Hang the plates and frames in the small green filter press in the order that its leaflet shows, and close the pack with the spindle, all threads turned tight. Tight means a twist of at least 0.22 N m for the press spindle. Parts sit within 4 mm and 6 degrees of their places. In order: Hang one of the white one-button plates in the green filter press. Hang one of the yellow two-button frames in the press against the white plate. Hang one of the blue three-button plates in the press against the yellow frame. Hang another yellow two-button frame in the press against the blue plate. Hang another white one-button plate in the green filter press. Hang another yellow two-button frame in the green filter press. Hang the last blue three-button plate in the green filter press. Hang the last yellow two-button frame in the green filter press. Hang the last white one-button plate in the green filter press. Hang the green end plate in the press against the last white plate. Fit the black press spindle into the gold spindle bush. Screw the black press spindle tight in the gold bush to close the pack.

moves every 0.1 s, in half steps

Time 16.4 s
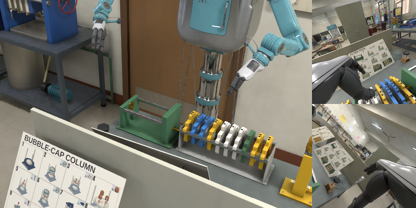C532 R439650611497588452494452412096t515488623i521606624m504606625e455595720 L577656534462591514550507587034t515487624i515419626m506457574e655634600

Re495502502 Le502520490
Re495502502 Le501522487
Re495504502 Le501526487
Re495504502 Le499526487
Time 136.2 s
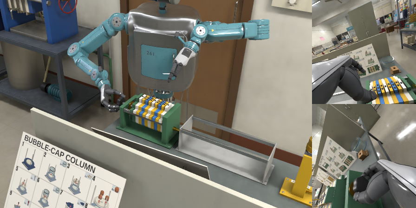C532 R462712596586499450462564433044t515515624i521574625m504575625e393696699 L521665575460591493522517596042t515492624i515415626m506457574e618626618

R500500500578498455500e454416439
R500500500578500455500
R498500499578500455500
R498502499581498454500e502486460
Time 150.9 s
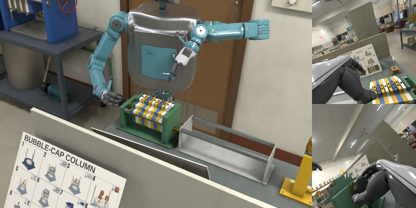C532 R463711596587501450455461420060t515509625i522584625m504585626e418717708 L521665575459591493522517596042t515492624i515415626m506457574e618626618

R500504500477502512500
hold
hold
Rt500501500m500499500
Rt500507500i499494500m500494500
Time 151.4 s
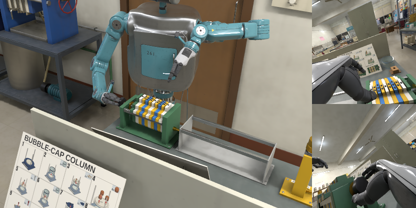C532 R463712596586500450456450425060t515509625i522584625m504585626e421718707 L521665575459591493522517596042t515492624i515415626m506457574e618626618

R500500500501500498500t500512500i499488500m500488500
Rt500512500i500488500m500488500
Rt500501500i500501500m500501499
R499500497503500499500t501507499i500500499m500502499
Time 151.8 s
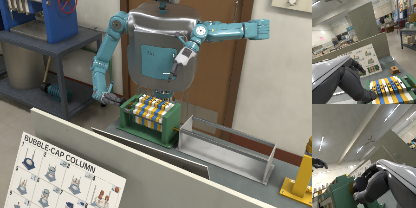C532 R463712596586500450456451425047t515514625i521576626m504576626e421718707 L521665575459591493522517596042t515492624i515415626m506457574e618626618

R499500497506500496500t501515497i500495498m500500498
R498500499526500485500t501520497i500490499m500496499
R498498499550500469500
R497498497574500455500t502521496i499488498m500493499
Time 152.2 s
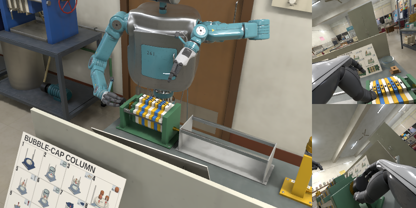C532 R463712596587500450453465419045t514516624i522576625m504576624e416716709 L521665575459591493522517596042t515492624i515415626m506457574e618626618

R498498495591500445500t504521496
R498498495600500440500t504522496
R497500497602498439500t505522496m500495499e404412439
R499502497601498441500
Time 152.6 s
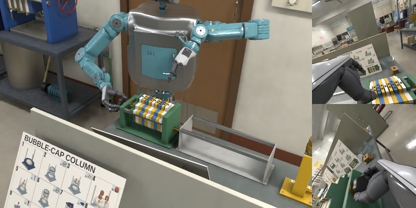C532 R463712596586499450457550425044t513515624i521575625m504575625e399702702 L521665576459591493522517596042t515492624i515415626m506457574e618626618

R498502499598500444500
R498502499597500446500
R499502497598498444500
R498502499600498440500
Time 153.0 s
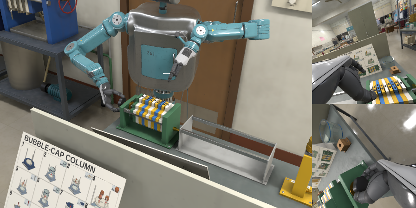C532 R463713596586500449489597480044t514515624i521575625m503575625e391690689 L521665576460591493522517596042t515492624i515415626m506457574e618626618

R498502499602498439500
R500500500602498439500
R500500500602498439500
R500500500592498444500
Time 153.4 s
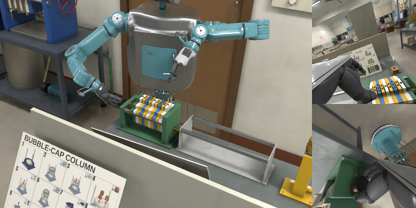C532 R463713596586500450530580551044t514516624i521575625m503575625e396691677 L521666575460591493522517596042t515492624i515415626m506457574e618626618

R500500500577500453500
R500500500550500469500
R500498500523500488500
hold
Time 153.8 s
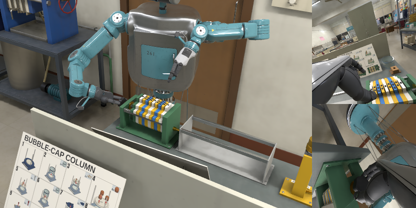C532 R464713596587500450545547576044t515517624i521576625m503576625e400693671 L521665575460591493522517596042t515492624i515415626m506457574e618626618

hold
Rt503518497i499488498
R498500499498500499500t501508499i500495499m500498499
Rt499500500i500501500m500501500
R500500500499500502500t500499500
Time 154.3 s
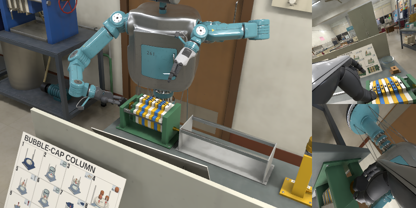C532 R464713596587499450544547576047t516516624i521578625m503577625e400693671 L521665575459591493522517596042t515492624i515415626m506457574e618626618

R500500500499500502500t500498500i500501500m500501500
R500500500494500504500t500498500i500502500m500502500
R500500500474500515500t500496500i500503500m500504500
R498502499451500529500t500494500i500507500m500507500
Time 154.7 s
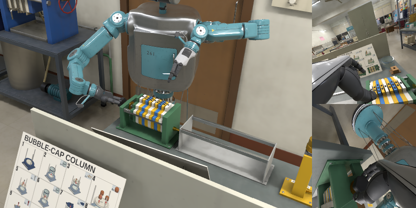C532 R464713596587500450540560569052t516513624i521580625m503580625e399693672 L521666575459591493522517596042t515492624i515415626m506457574e618626618

R498502499426502545500i500505500m501505500
R499500497409502555500t499497500i500503500
R498498499401500558500e466482555
R498498499399500559500
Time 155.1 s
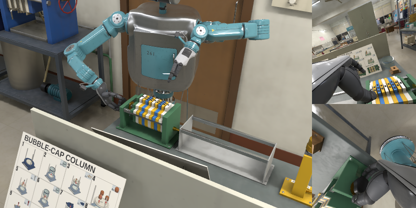C532 R463713595586500450513597522060t515509624i521585625m504584625e393690682 L521666575459591493522517596042t515492624i515415626m506457574e618626618

R500498500400500560500
R502496501401500558500t500501500e500520556
R502496501404500557500e521548561
R500498500404502557500
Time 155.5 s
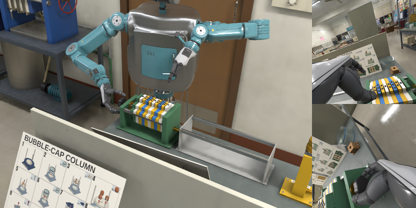C532 R463712595587500451468576444060t515509624i521585625m504584625e392694694 L521665575459591493522517596042t515492624i515415626m506457574e618626618

R498500499402502556500
R499500502399502557500
R499502502399504557500
R499506502401504558500
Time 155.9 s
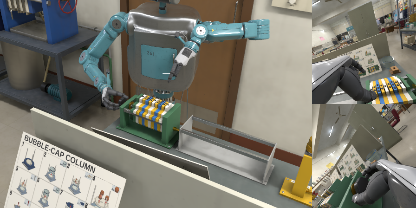C532 R464711596587500451451501413060t515510624i521585625m504584625e406709706 L521665575459591493522517596042t515492624i515415626m506457574e618626618

R499508502411502551500
R500508500425502542500
R500506500454502526500
hold
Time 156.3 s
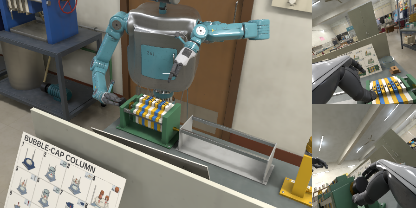C532 R464712596587500450456451425060t515510624i521585625m504584625e421718707 L521666575459591493522517596042t515492624i515415626m506457574e618626618

R498502499497500501500
hold
hold
R500500500t500502500i500498500m500499500
Rt500507500i500492500m500493500
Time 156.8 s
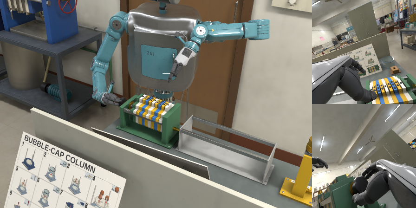C532 R464712596587500450456450425059t515510624i521584625m504584625e421718707 L521665575459591493522517596042t515492624i515415626m506457574e618626618

Rt500512500i500487500m500488500
Rt500511500i500488500m500488500
Rt500502500i500501500m500502500
Rt501516497i499494499m500500499
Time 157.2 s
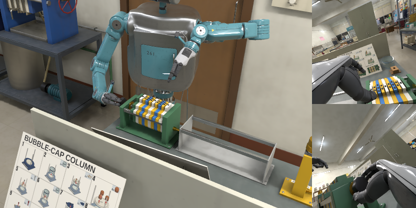C532 R464712596587500450456451425047t515514625i521576625m504577625e421718707 L521665575459591493522517596042t515492624i515415626m506457574e618626618

Rt503531492i499484496m500495498
Rt504541487i499476494m500489497
R499498497501500498500t504538487
R499498497518500488500t504541486i499472492m500486497
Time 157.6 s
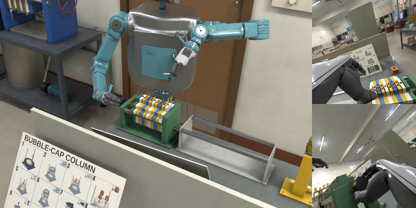C532 R464712596587500450456452424043t515517624i521575625m504576625e421719707 L521665576459591493522517596042t515492624i515415626m506457574e618626618

R497496497544502473500
R497496497568500459500
R498498495585500449500
R498498495594500444500t505540487i500475493m501489497
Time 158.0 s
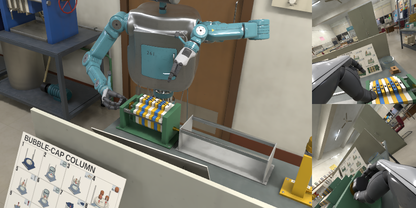C532 R464712596586499450450511414043t513516624i520574625m503574625e410712708 L521665576459591493522517596042t515492624i515415626m506457574e618626618

R500500496596500443500t506538488i500477494m501490497
R499500497596500443500t506536489i500478494e418418437
R499502497596500443500t506535490i499479495m501490497
R499502497598500444500t506534490i499480495
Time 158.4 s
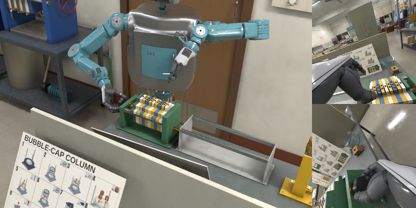C532 R464713595586499449470580448043t513516624i521574625m504575625e394697697 L521665575460591493522517596042t515492624i515415626m506457574e618626618

R499502497598498444500t507534491m500491498
R499502497596498443500
R500502500596498443500
R500500500596498443500
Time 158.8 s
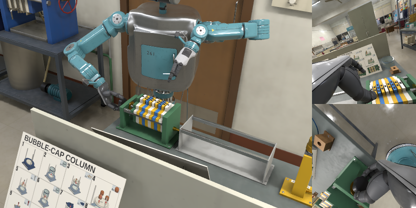C532 R464713596586500449509599514043t514516625i521575625m504575625e392690685 L521665576460591493522517596042t515492624i515415626m506457574e618626618

R500500500596498443500
R502500501596500443500
R502500501594500443500
R502498501583500449500
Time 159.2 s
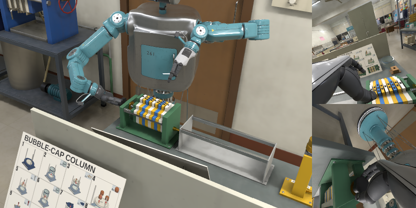C532 R464713596586500449539564566043t510517624i522574625m504576625e398692673 L521666575460591493522517596042t515492624i515415626m506457574e618626618

R502496501570498458500t510534491m500489497
R501496503545498471500t513533491
R501496503519500486500t518532492
Rt521531492m500487496
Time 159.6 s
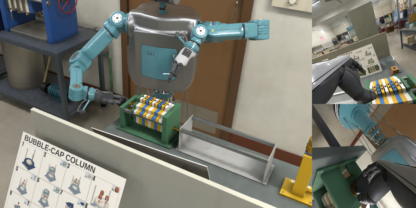C532 R464714596587500450548531583042t504518623i524574625m504577626e402694669 L521666575460591493522517596042t515492624i515415626m506457574e618626618

Rt523531492
Rt519527494i496484496m500489497
Rt506512499i498493499m500496499
Rt493500499i500501500m500501500
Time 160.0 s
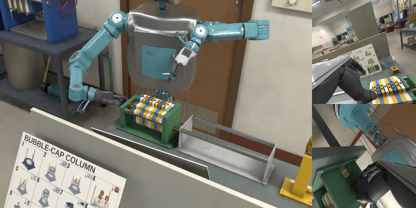C532 R464713596586500450548530582044t510517624i524574625m504577625e402694669 L521666575459591493522517596042t515492624i515415626m506457574e618626618

Rt493499499i500501500m500501500
Rt494499499i500502500m500502500
Rt497498499i500501500m500502500
Rt499496500i499503500m500505500
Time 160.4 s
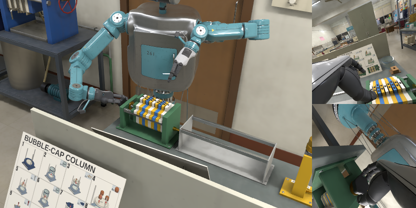C532 R464713596587500450548529583049t504515623i525577625m504580626e402694669 L521665575459591493522517596042t515492624i515415626m506457574e618626618

Rt505491501i498510500m500509500
Rt508492501i496512500m500507500
Rt509496501i497507500m500503500
Ri498500500m500499500
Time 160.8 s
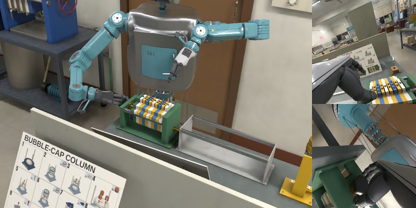C532 R464713596586500450548529583065t512507624i521588626m504587626e402694669 L521666575459591493522517596042t515492624i515415626m506457574e618626618

R489502506t504501500
R474500515
R457492525495500502500
R447484532488500508500
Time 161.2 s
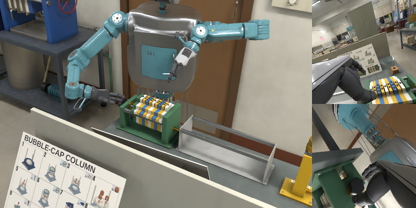C532 R457712600586499450548532582062t515508624i521586626m504586626e400693672 L521666575459591493522517596042t515492624i515415626m506457574e618626618

R452474530480500511500
R465466520474500515500
R477462514473500517500
R480460511473500517500
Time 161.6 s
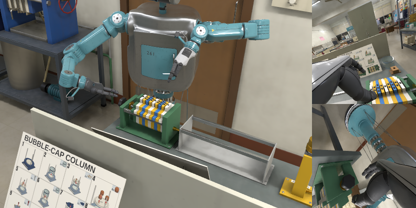C532 R450705604586500449543551574062t515508624i521586626m504586626e392688680 L521666575459591493522517596042t515492624i515415626m506457574e618626618

R483464510474500515500
R486470507477500512500
R491482505486500507500
hold
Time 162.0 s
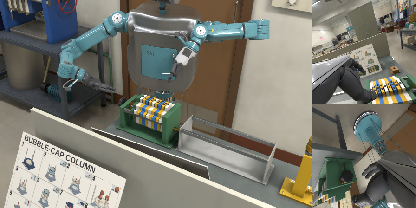C532 R448699605586500449539564566062t515508624i521586626m504586626e389684684 L521665575459591493522517596042t515492624i515415626m506457574e618626618

hold
R500500500
hold
hold
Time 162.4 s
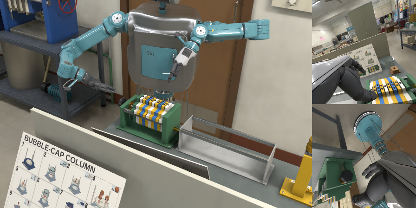C532 R448699605586499449539564566062t515508624i521586626m504586626e389684684 L521665575459591493522517596042t515492624i515415626m506457574e618626618

hold
hold
hold
hold
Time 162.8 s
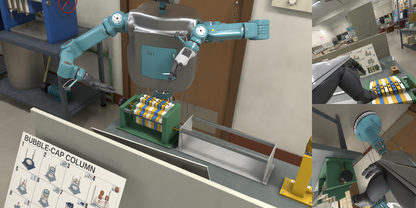C532 R448699605586499449539564566062t515508624i521586626m504586626e389684684 L521665575459591493522517596042t515492624i515415626m506457574e618626618

done
